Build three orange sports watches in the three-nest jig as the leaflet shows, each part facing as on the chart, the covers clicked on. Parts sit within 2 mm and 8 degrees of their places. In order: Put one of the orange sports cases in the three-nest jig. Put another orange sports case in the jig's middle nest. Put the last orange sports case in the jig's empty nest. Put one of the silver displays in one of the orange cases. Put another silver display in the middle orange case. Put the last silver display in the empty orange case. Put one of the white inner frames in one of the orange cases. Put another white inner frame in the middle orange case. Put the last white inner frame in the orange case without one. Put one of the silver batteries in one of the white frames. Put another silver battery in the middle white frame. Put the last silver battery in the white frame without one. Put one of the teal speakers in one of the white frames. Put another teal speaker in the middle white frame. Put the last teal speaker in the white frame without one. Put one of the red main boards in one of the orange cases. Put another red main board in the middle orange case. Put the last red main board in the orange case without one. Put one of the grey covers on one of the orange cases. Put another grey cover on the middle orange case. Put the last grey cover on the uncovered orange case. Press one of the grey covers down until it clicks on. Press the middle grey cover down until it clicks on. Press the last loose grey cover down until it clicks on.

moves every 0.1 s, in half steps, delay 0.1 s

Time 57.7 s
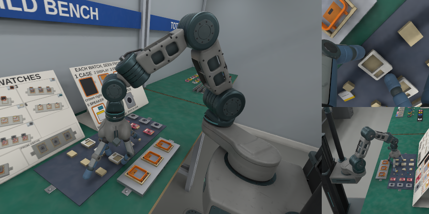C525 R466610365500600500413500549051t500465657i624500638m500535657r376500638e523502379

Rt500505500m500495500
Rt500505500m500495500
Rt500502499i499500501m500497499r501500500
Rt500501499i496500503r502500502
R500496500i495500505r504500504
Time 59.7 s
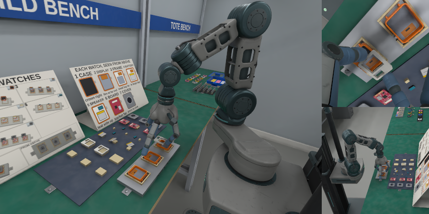C525 R508602386499600500413499549042t500470657i616500645m500531657r381500643e564491392

R515504507
R506502502
hold
hold
hold
R498508499
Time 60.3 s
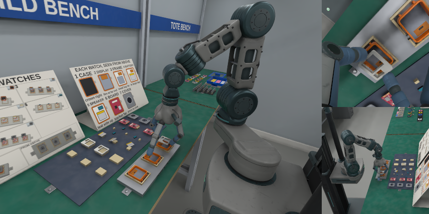C525 R510603387500600500413500549042t500470657i616500645m500531657r381500643e565491392

R499516497500502500500
R499516497e491506501
R499512497e496506499
Re498504499
hold
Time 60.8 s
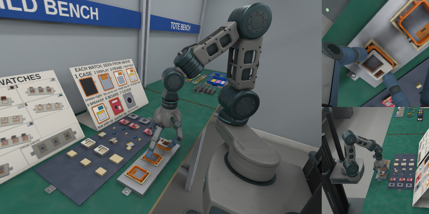C525 R510606387500600500413500550042t500470657i616500645m500531657r381500643e563492392

hold
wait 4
Rt500501500m500499500
Rt500499500m500501500
Rt500497500m500503500
Rt500496500m500504500
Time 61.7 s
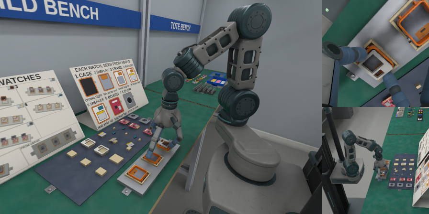C525 R510606387500600500413500550045t500468657i616500645m500532658r381500643e563492392

Ri501500499r499500499
Ri504500497r497500498
Rt500499500i506500495r496500497
R500498500i506500495
R498488499r497500498
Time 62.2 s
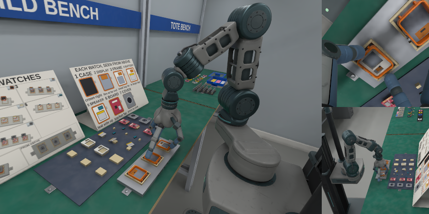C525 R510606387500600500413500550051t500465657i620500641m500535658r378500640e563492392

R492476500i503500498
R468474494
R439476487r499500499
R416486482
R403494480
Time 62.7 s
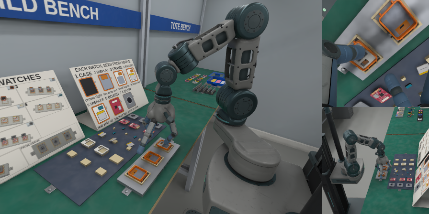C525 R501600385500600500413500550052t500465657i624500638m500535658r376500638e561492392

R400500479
R398500478499498502500
R400500479e418530487
R400500479
R402504480
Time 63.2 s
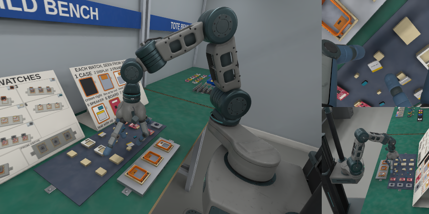C525 R475600380501600500413501549052t500465657i624500638m500535658r376500638e538497388

R400510477
R414516481
R433518487
R454516492
R475512494
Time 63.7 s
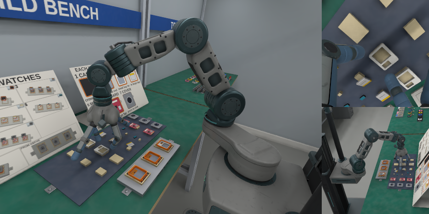C525 R452604375501600500413501549052t500465657i624500638m500535658r376500638e516506383

hold
hold
hold
hold
R498508499
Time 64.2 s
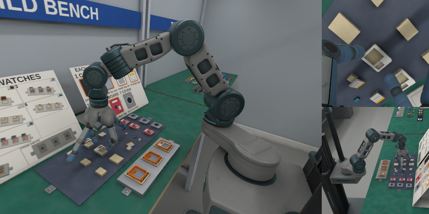C525 R451604375500600500413500549052t500465657i624500638m500535658r376500638e515507383

R497518497
R497522497500498500500
R499522497
R500516500
R500510500
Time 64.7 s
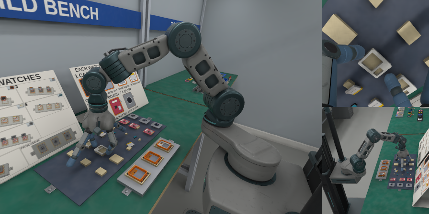C525 R450609374500600500413500549052t500465657i624500638m500535658r376500638e513508382

hold
R502502501
hold
R500500500
hold
Rt500505500m500494500
hold
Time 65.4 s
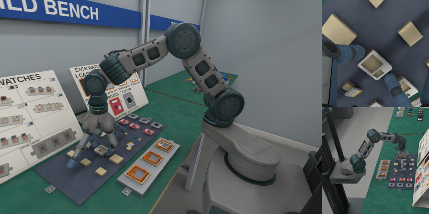C525 R450610374500600500413500549051t500465657i624500638m500535658r376500638e513509382

Rt500505500m500494500
Rt500505500m500494500
Rt500502499m500496498r501500501
Ri498500502r502500502
R500496500i497500503r503500503
R500486500i497500503
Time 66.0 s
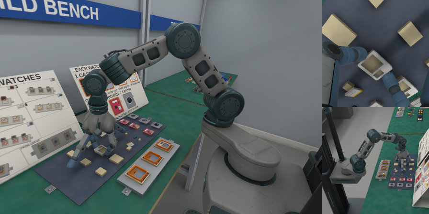C525 R450610374500600500413500549042t500469657i622500640m500530657r378500640e513509382

R509472499
R521456498i498500501m500497499r502500501
R544456495
R566468491i498500501r502500502
R581484490i497500503r504500503
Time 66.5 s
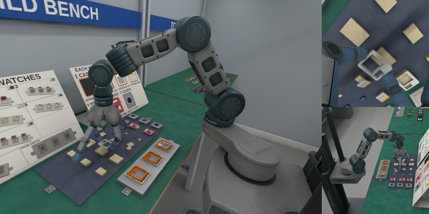C525 R459601373499600500413499549042t500469657i619500642m500530657r381500642e522502383

R587494490
R589500490
R587500490i500500499
R588500488i502500498
R588504488
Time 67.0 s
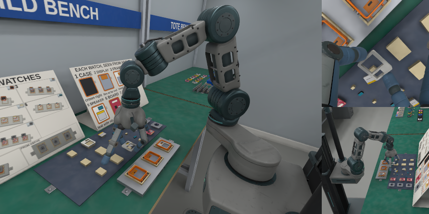C525 R479600370499600500413499549042t500469657i617500644m500530657r385500645e537496384

R583508490
R572510491
R555510492
R533508496
R517504499
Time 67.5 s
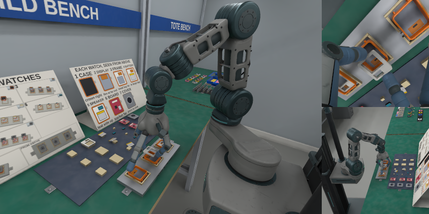C525 R498602368499600500413499549042t500469657i619500643m500530657r385500645e551492386

hold
R500500500501500498500
hold
hold
R499510497
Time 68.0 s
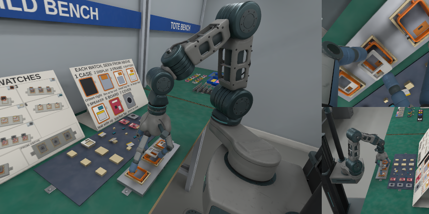C525 R499602368500600500413500549042t500469657i619500643m500530657r385500645e552492387

R499518496
R499518497
R500510500
hold
hold
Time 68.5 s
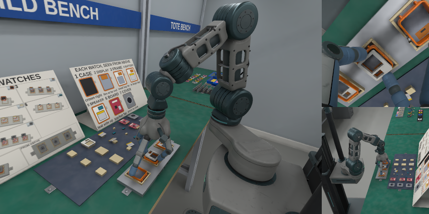C525 R499606367500600500413500549042t500469657i619500643m500530657r385500645e550493386

R500500500
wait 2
Rt500501500m500499500
Rt500501500m500499500
Rt500498500m500502500
Rt500496500m500504500
hold
Ri502500499m500503500r497500498
Ri503500497r494500496
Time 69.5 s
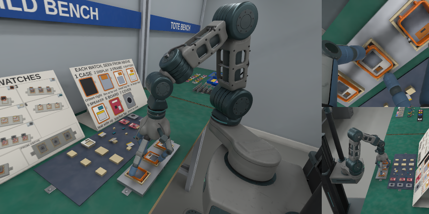C525 R499606367500600500413500549049t500465658i619500643m500533658r385500645e550493386

Ri504500496r494500495
R498494499r495500496
R496482501r497500497
R479474506i502500498
R452474512
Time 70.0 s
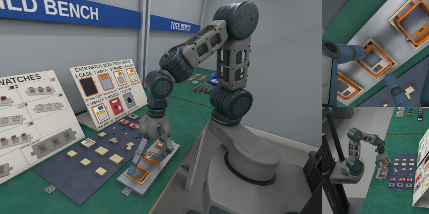C525 R498603367500600500413500549051t500465658i623500639m500535658r377500639e550492386

R426480517i501500499
R414490521e444524497
R411498524e438526497
R411500524
R407500521
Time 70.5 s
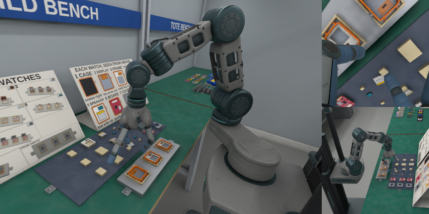C525 R478600373501600500413501549051t500465658i624500638m500535658r376500639e536497385

R409500522
R411500524
R409502522
R409504522
R409506522
